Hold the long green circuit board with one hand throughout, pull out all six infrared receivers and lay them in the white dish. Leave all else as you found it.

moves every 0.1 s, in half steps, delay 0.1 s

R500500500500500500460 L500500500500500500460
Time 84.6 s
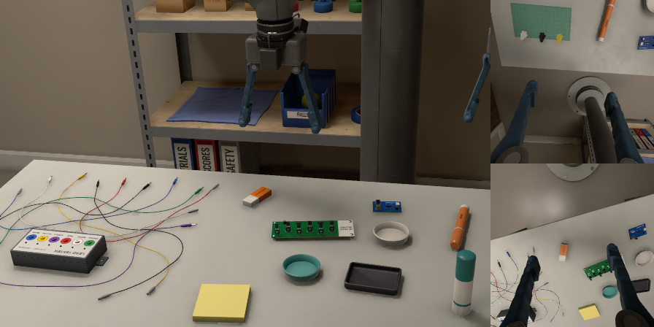C527 R509629534500600500593500464124e460565602 L610630524500600500407500536124e684578560

R501500497500492500460 L485502495499506503460
R504502495501480497460 L464506487501516509460
R510504489501462495500 L433510475500530516500
R514506485500446493460 L406512463497542523460
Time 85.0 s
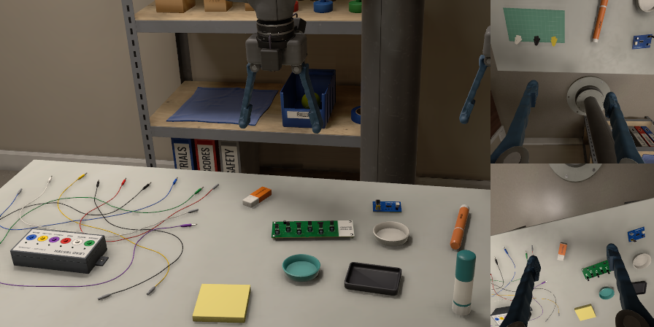C527 R509630533501600500596499471115e460565601 L606631523497600501409497541113e682579560

R516506481499434491460 L383516456496552528464
R517508478498426489460 L368518451492560530500e402564491
R519508477496420489460 L359518447487562533500
R519508477496418489467 L356520446484562535500
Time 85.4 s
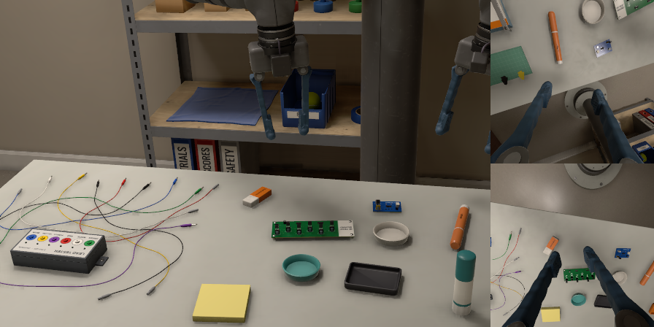C527 R512631529507600502598493518027e464570599 L582634514479598503432483572064e664590557

R519508477493420488500 L356522446482560536500
R519508477493420488500 L359526447478560537500
R519510477490420487500 L360532446473560537500
R519510477490420487500 L361538448470558536500
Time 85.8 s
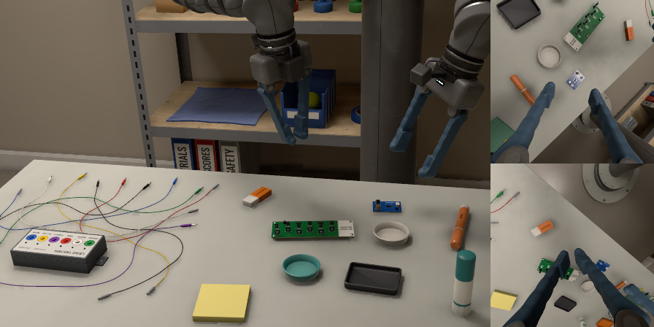C527 R515632526513599503580488558010e467573598 L560638506461592505463480591064e648596557

R517514478488420488500 L370544450469552535500
R517514478487420487500 L382546454468546533500
R516516481485420486500e531534493 L406542463473538528500
R516518481485420486500 L427534472476528522500
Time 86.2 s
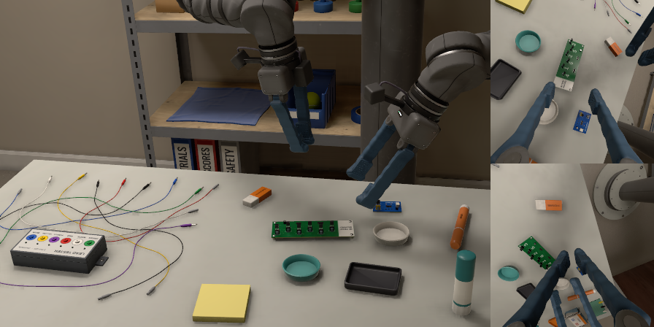C527 R518634522519598504542488590010e472578595 L537645498445583507498491600064e628597558

R515518482483426487500 L454522481482516513500
R514516485484432489500
R512514488485444490500
R508512490489456493500 L499500498
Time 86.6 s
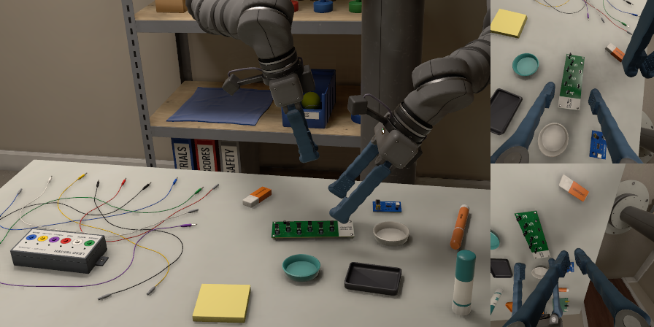C527 R521638518526597505493496600010e479584594 L529649495439579505509500600064e619595559

R505506492492472495500
R502504496
hold
hold
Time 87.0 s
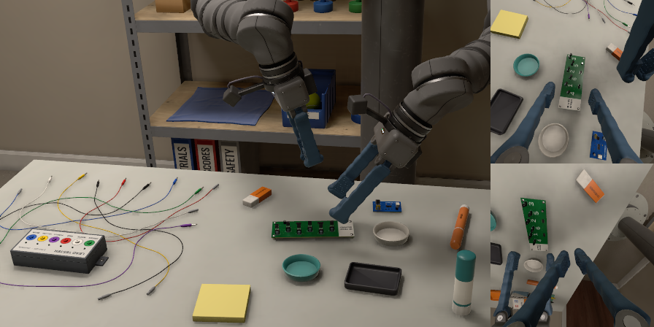C527 R522639517527596506481500598010e480585593 L529649495439579505508500600064e619596559

hold
L500520500
L500540500
L501552502
L501550502
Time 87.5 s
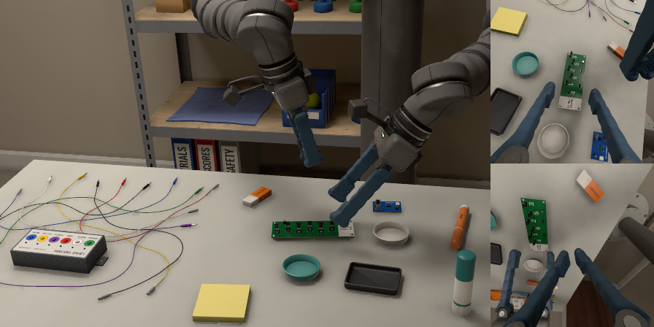C527 R522639517527596505481500598010e480585593 L530652495439579505508500600064e618596560

L501540502
L502528499500500500460
L499518498500500500460
L499512498500500500460
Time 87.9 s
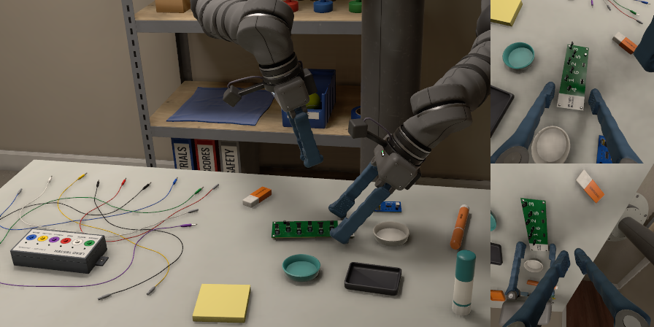C527 R522639517527596505481500598010e480585593 L530660495439579505508500600064e616597561

hold
L500510500500500500460
L499510503500500500490
L499510503500500500490
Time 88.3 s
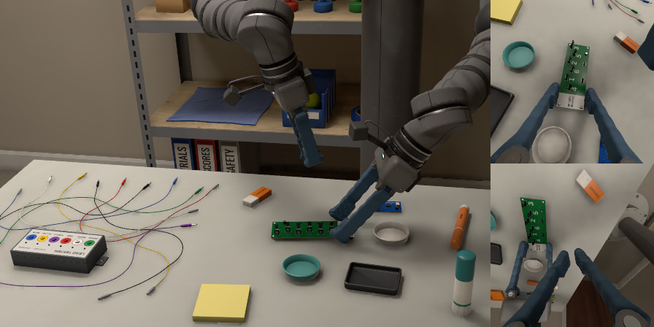C527 R522639517527596505481500598010e480585593 L530660495438579505509500600048e615596560

L499510503500500500490
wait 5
L499504503
L499500503
L501498509500496500500
L503498517500494500500
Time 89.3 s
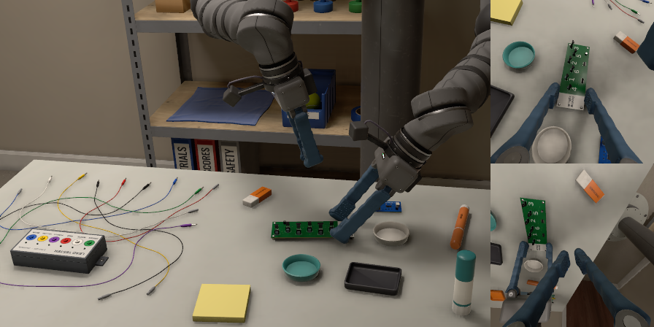C527 R522639517527596505481500598010e480585593 L530660495438579505509500600048e616596560

L508498528500490500500
L512498539500488500500
L516500554500484500500
L518500561501482502500
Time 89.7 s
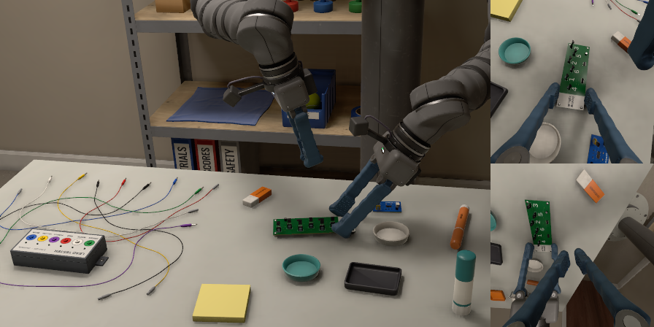C527 R522639517527596505481500598010e480585593 L531660500439579500502501600048e626607565

L518500569501480502500
L518500569501480502500
L515498563501480502500
R503502501 L513500553503484501500
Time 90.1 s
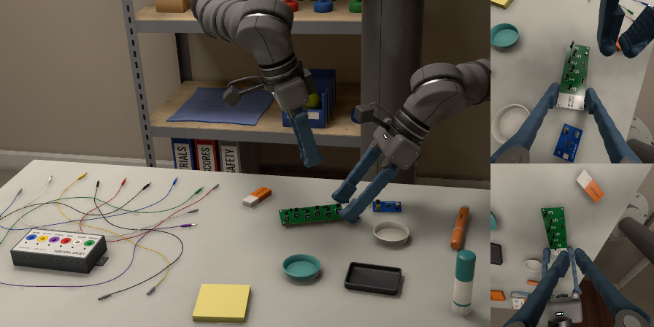C527 R522639517527596505481500598010e480585593 L534660511439579493490501600048e635615571

R514514501500500493500 L510500540503488501500
R527530502502500485500 L507502526502492499500
R543548502506500475500 L504504514500496500500
R552558501506500471500 L501508506
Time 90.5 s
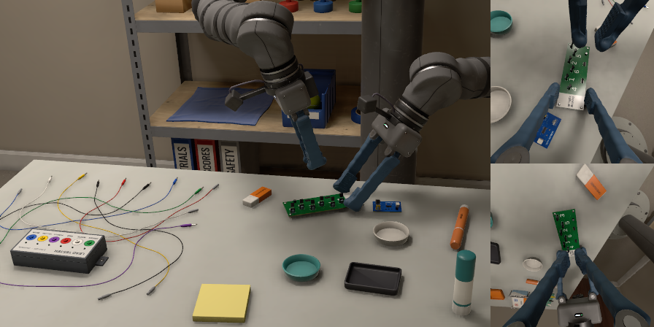C527 R524641518531595506481500598010e481586594 L536660519439579489481500598048e641620577

R555558502506500471500
R547550504503500475500
R535536504502500480500
R525526503502500487500
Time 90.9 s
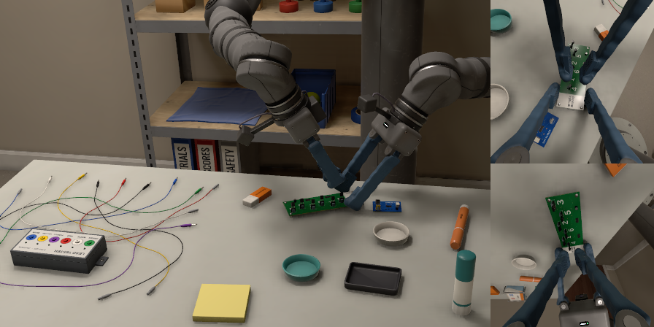C527 R533651518546588510481500598010e487593594 L536660519439579488481500598048e642620577

R514514501500500493500
R507506500
hold
hold
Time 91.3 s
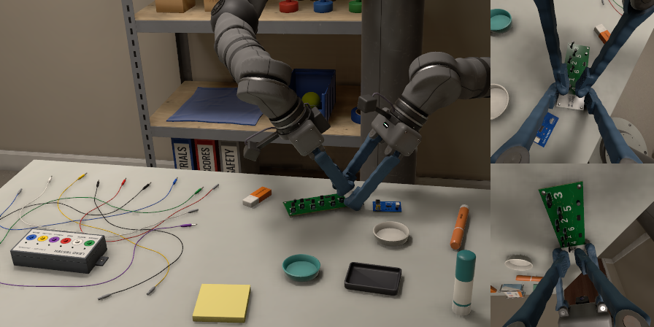C527 R536654518552585510480500598010e489595594 L536660519439579488481500598048e642620577

hold
R500512500502502499500
R500522500
R502524499
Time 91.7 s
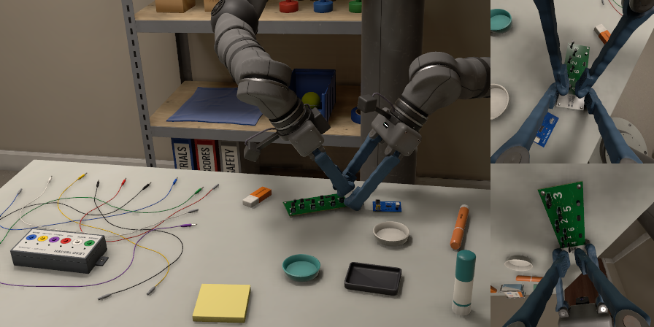C527 R536655518552585510481500598010e489595594 L536660519439579488481500598048e642620577

R501516497 L501506502
R501508497 L501510502
L501514502
hold
R499502498500502500497
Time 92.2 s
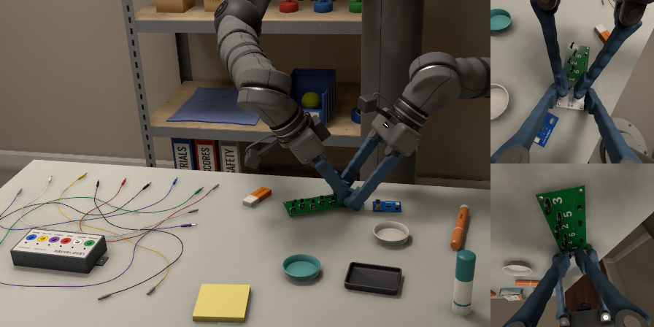C527 R536658518552585510481500598009e491596594 L536660519439578488481500598048e642620577

hold
hold
hold
hold
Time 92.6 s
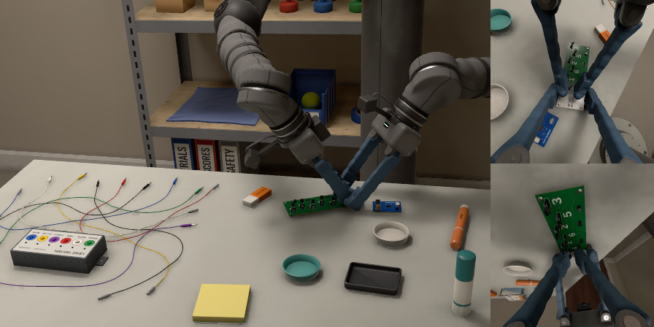C527 R537658518553584510482500598005e491596594 L536660519439578488481500598048e642620577

hold
hold
R498500501501500502497
R498498501
R498496501
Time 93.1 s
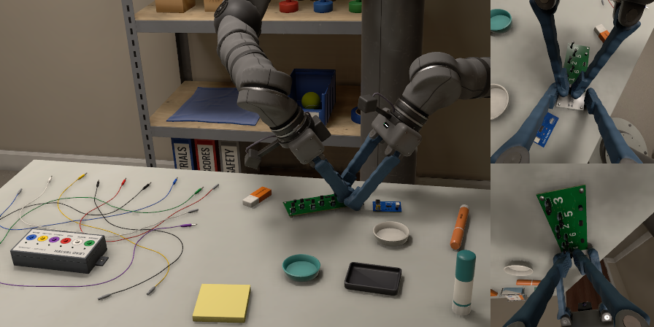C527 R537658518553585510482500598003e491596594 L536660519439578488481500598048e642620578

R499492503
R498490501
R498488501
hold
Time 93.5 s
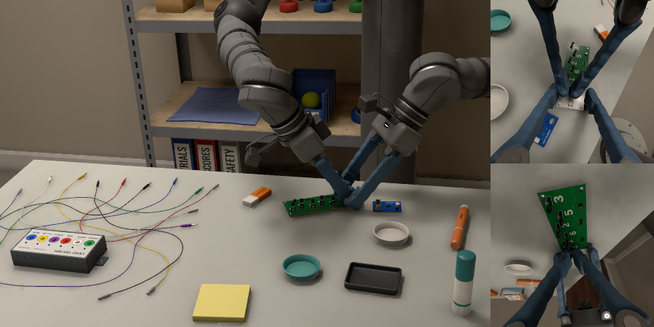C527 R537657518552585510482500598003e491595594 L536660519439578488481500598048e642620578

hold
hold
R500500500
hold
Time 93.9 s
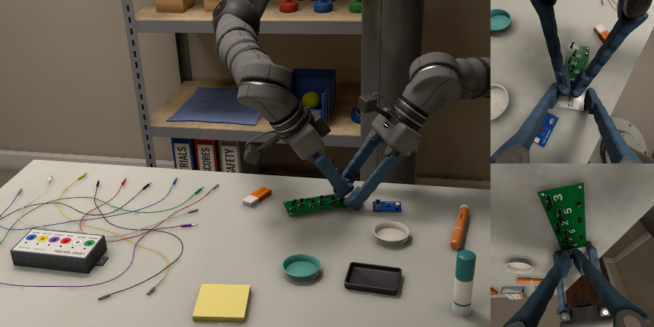C527 R536656518552585510482500598001e490595594 L536660519439578488481500598048e642620577

R500498500
R501490497497500499500 L500512500
R501478495494502501500 L500510500
R504464479488504503500
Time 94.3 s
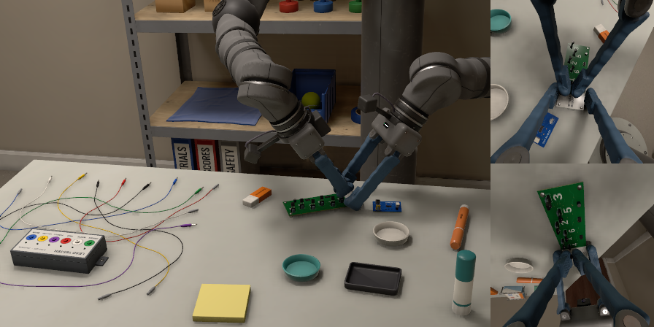C527 R536655518552585509482500598001e489595594 L536660519439578488481500598048e642620577

R508456458483506503500
R518464429476506503500
R531480407473508505500
R547494400471508506500
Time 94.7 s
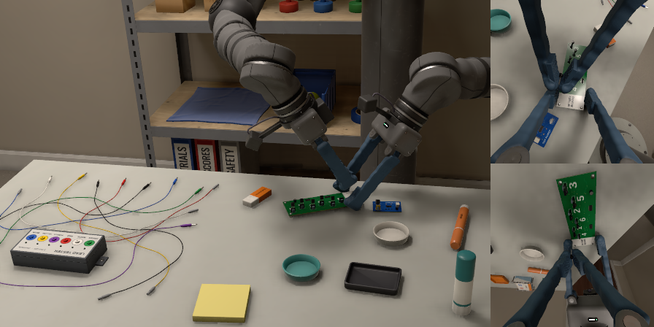C527 R538648509550586498485511598001e491593592 L536660519439578488481500598048e642620577

R560502401471510506500
R560514413471510506500
R549524426473508505500
R532530448480506505500
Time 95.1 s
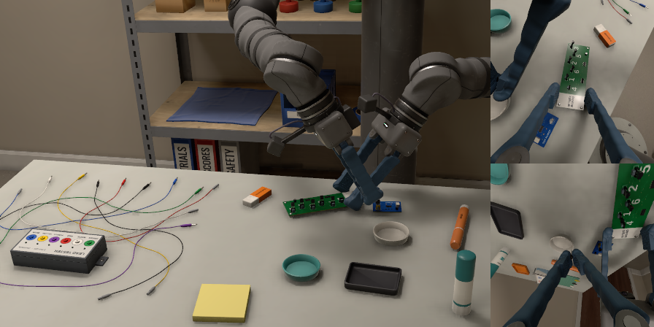C527 R548649493547586481489527596001e502590587 L536660519439578488481500598048e642620577

R518528468486504504500
R507520484
R501512495496502500500
hold
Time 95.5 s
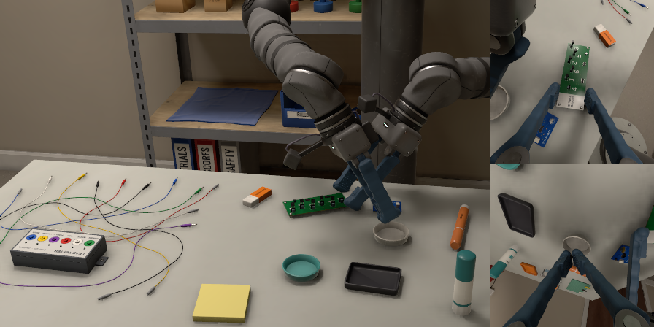C527 R551653487545585474491534594001e506591586 L536660519439578488481500598048e642620577

hold
hold
R503508498
R506514499
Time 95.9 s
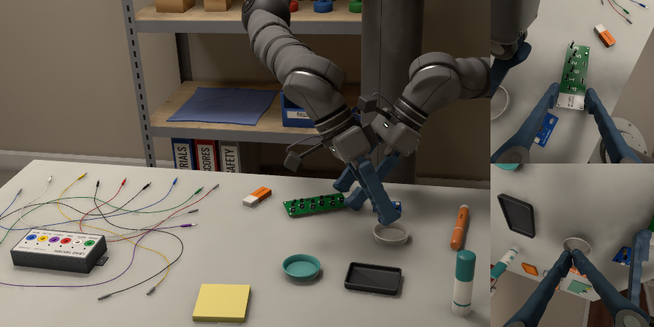C527 R551653487545585473491534594001e506591587 L536660519439578488481500598048e642620577

R506520499
R502518499
R499514498
R499508498500500500504
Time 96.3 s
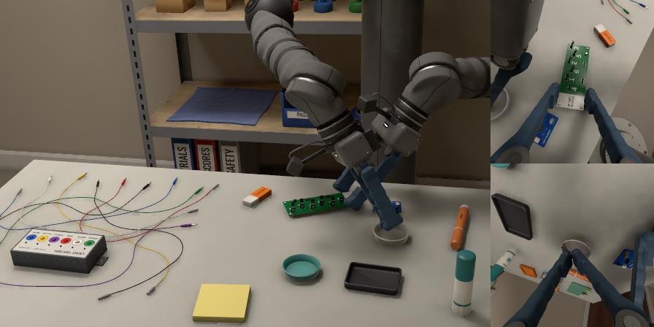C527 R552656487545585473491534594001e507592586 L536660519439578488481500598048e642620577

R502500499
R500494500
R498488501502500499500
R496484505505498497500
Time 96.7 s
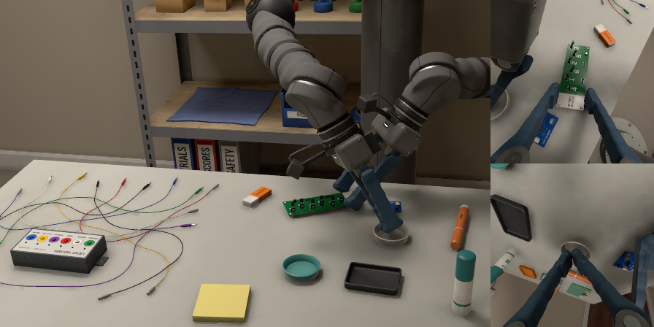C527 R552657487545585473491534594005e508592586 L536660519439578488481500598048e642620577

R489470516511496496500
R478462529516494492500
R458466555524492490500
R441482577529490487500
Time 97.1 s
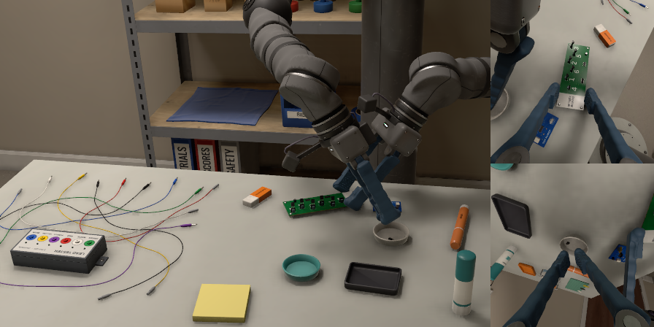C527 R550652490548585478490530595010e506590586 L536660519439578488481500598048e642620577

R432494592533488485500
R429502596533488485500
R438510586531488486500
R448518573528488488500
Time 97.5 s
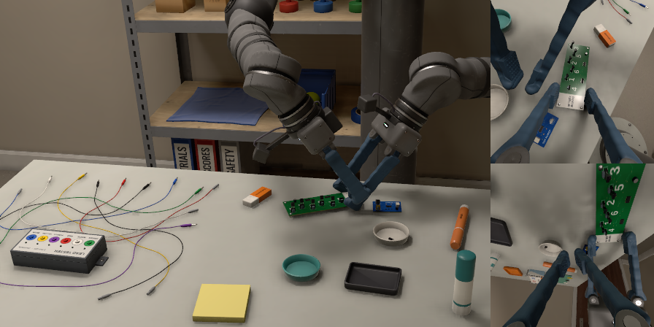C527 R539650504555583496487513598010e496592590 L536660519439578488481500598048e642620577

R465522551522490489500
R479520531515494493500
R490514515
hold
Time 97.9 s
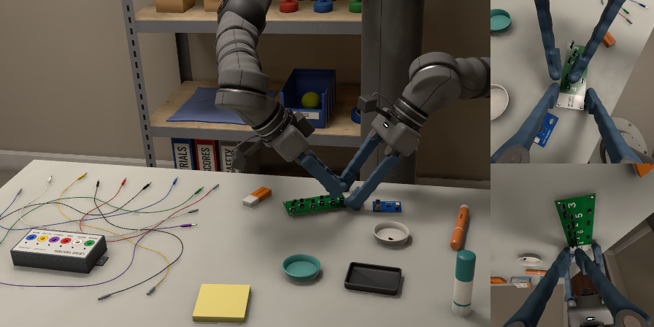C527 R532653515561579511482501598010e493592591 L536660519439578488481500598048e642620577

hold
hold
hold
R501512497
R503524498
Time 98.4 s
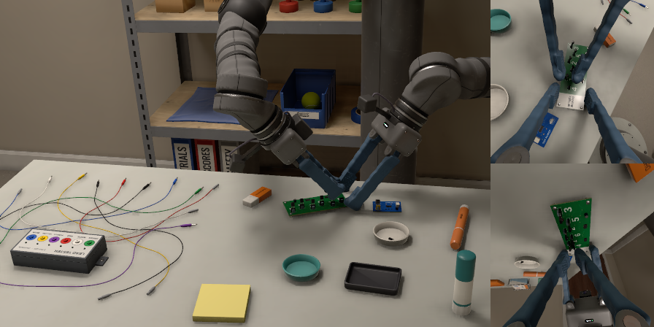C527 R532654515561579511481500598010e494592590 L536660519439578488481500598048e642620577

R503526498
R502518499
L500514500
R499504498 L500516500
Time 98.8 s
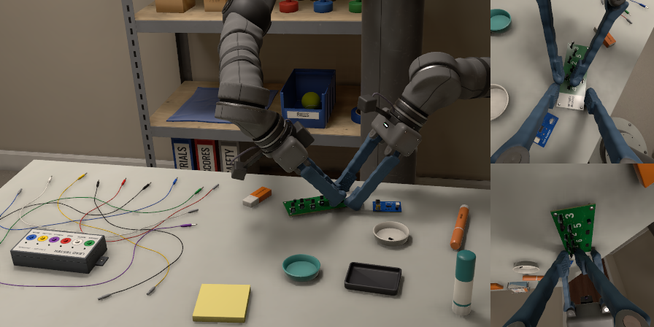C527 R532657515561579512481500598010e496592590 L536660519439578488481500598048e642620577

hold
R500502500500500500496
hold
hold
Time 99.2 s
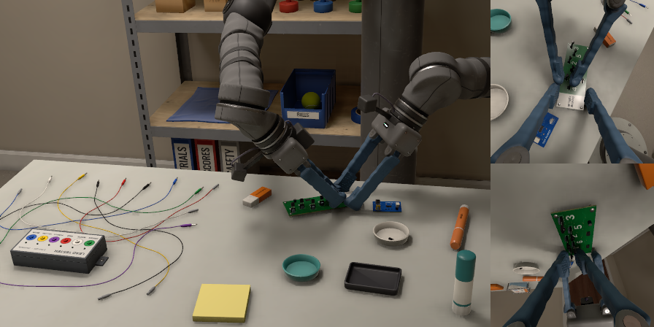C527 R532658515561579511481500598010e496592590 L536660519439578488481500598048e642620577

hold
hold
R498498501
R498496501
R497494499
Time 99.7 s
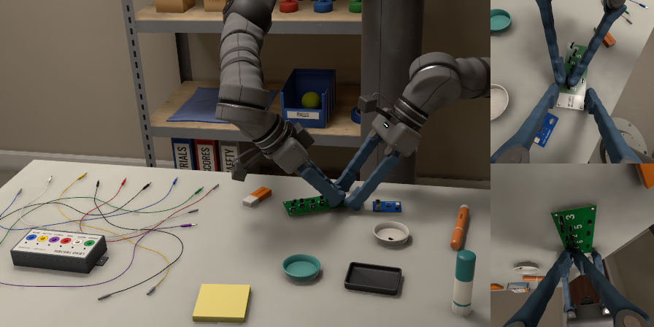C527 R532658515561579511481500598003e496592590 L536660519439578488481500598048e642620577

R499490498
R499488498
R499488498
hold
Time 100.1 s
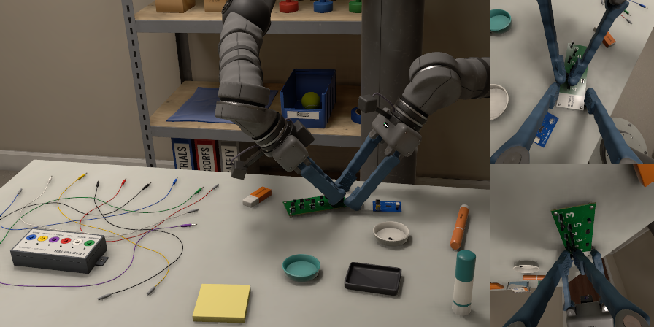C527 R532656515561579511481500598003e495592590 L536660519439578488481500598048e642620577

hold
hold
R501492497498502501500
R504482495495502503500 L500514500
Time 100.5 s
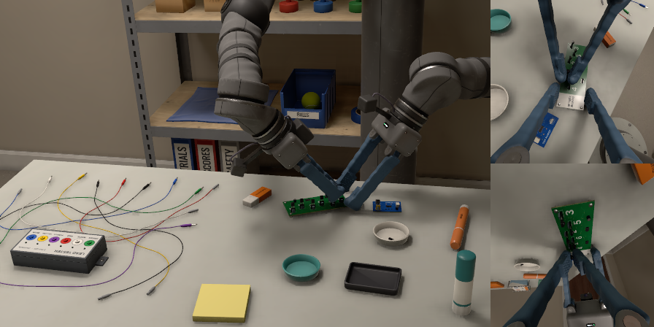C527 R532655515561579511481500598002e495592590 L536660519439578488481500598048e642620577

R515472482488504507500
R530468464482506509500
R545474443476508510500e503498498
R559486427472510512500
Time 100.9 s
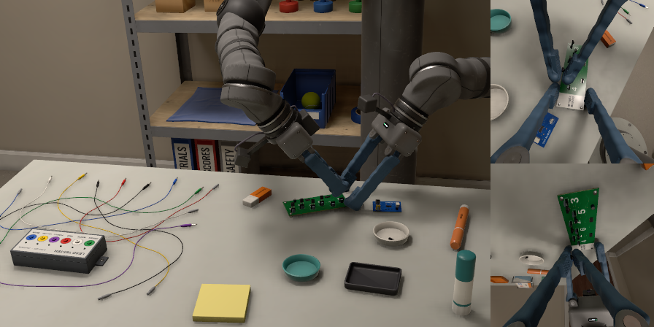C527 R535651512558581505483506598002e493594592 L536660519439578488481500598048e642620577

R566496419471510513500
R569502417469512511500
R561510424469512511500
R553516433474510511500
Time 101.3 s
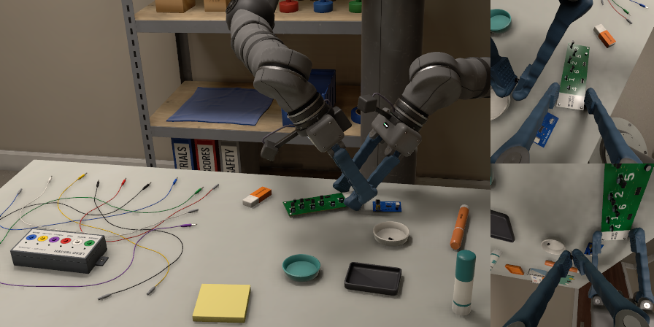C527 R547650497551585486489523597002e501592588 L536660519439578488481500598048e642620577

R537520452480508510500
R522520471485504507500
R510514485
hold
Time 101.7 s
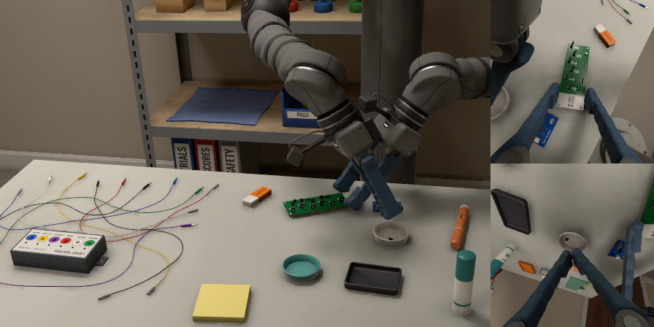C527 R553653489545585474491533594002e506593587 L536660519439578488481500598048e642620577

hold
R500502500500502500500
hold
hold
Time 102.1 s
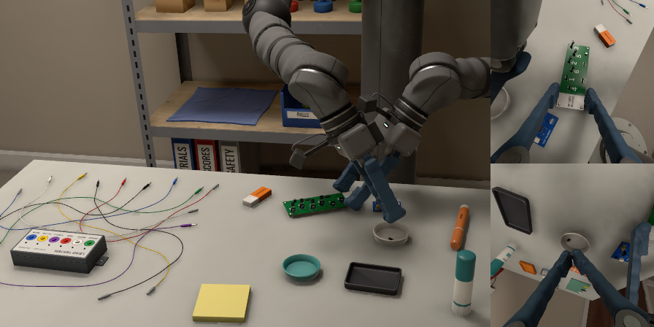C527 R553653488545585473491534594002e506593587 L536660519439578488481500598048e642620577

R503508498
R505516497
R507520496
R503520498
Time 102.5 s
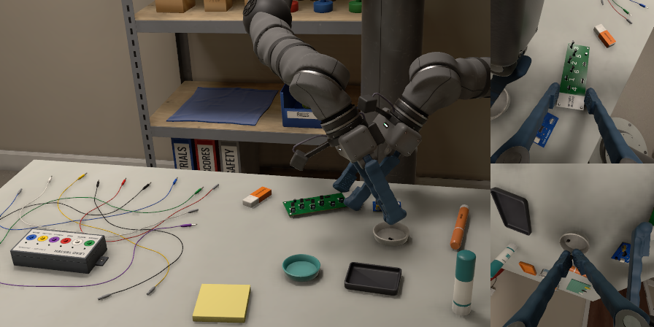C527 R554654488545585473491534594002e507593587 L536660519439578488481500598048e642620577

R501514497
R499508498500500500507
R500500500
R500494500
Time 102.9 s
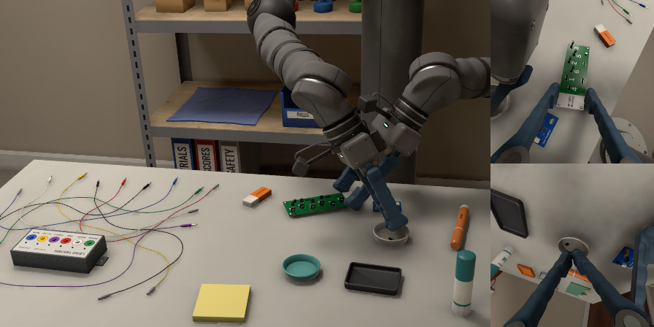C527 R554657488545585473491534594002e508593587 L536660519439578488481500598048e642620577

R498490501
R497484502504500502500
R491468508508498505500
R483456517511498507500
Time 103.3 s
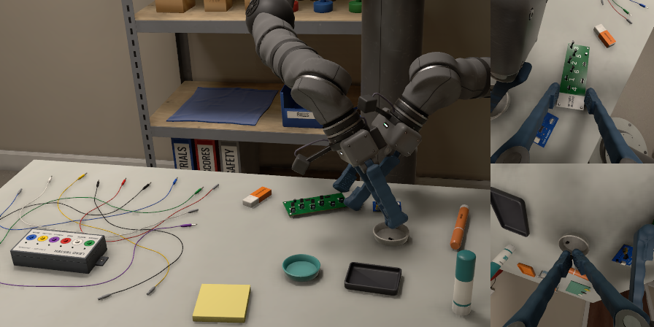C527 R554655488545585473491534594002e507593587 L536660519439578488481500598048e642620577

R460460538516496511500
R437474559519496512500
R424488571522494513500
R418498577524494513500
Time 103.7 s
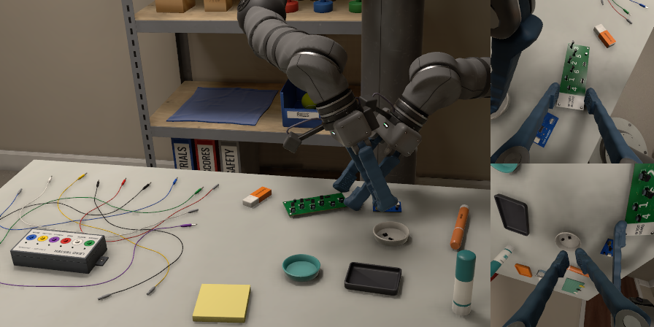C527 R548648494540590481488525596013e502591587 L536660519439578488481500598048e642620577

R419502579524494513500
R421508578524496513500
R431522567523496512500
R446534554521496511500
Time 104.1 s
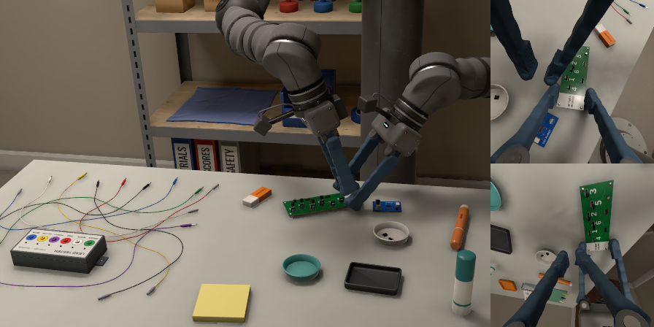C527 R534648508533594494484512598013e491593592 L536660519439578488481500598048e642620577

R465536535516496507500
R479528520510498505500
R491516508
hold
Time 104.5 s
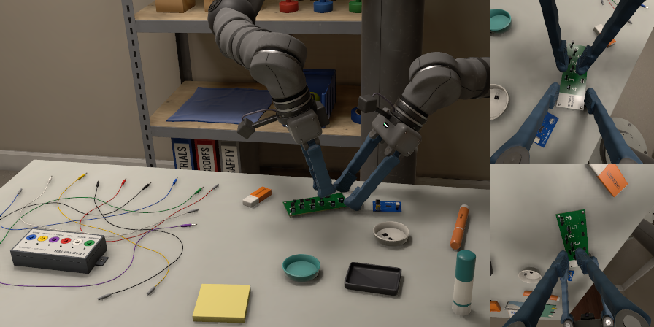C527 R527654516528596504482501598013e488593594 L536660519439578488481500598048e642620577

hold
hold
R500514500
R501524502
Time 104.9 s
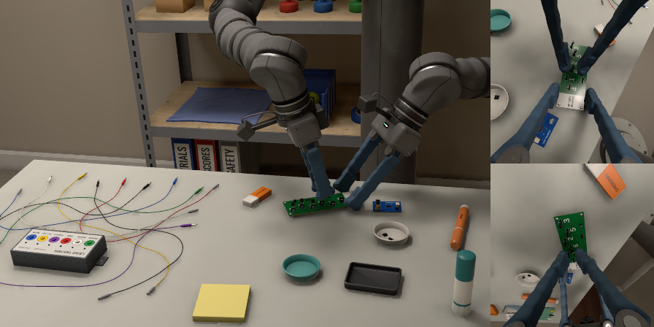C527 R526654516527596505482500598013e488593594 L536660519439578488481500598048e642620577

R504528502
R503518501500498500500
L500518500
R500504500 L500520500
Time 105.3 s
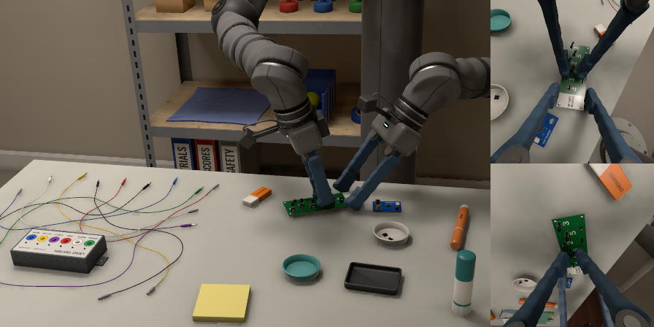C527 R527658516527596505481500598013e489595594 L536660519439578488481500598048e642620577

hold
R500502500500500500493
hold
hold
hold
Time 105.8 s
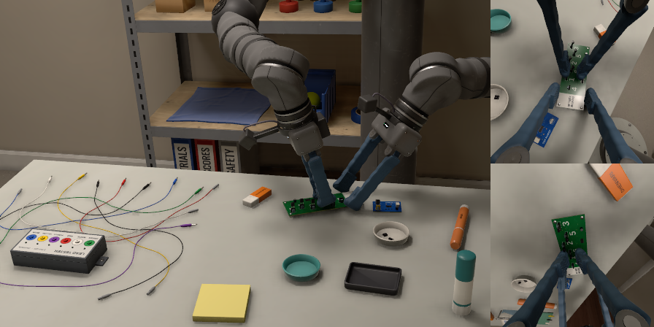C527 R527659516527596505481500598006e490595594 L536660519439578488481500598048e642620577

hold
R500498500
hold
R500494500
R500492500
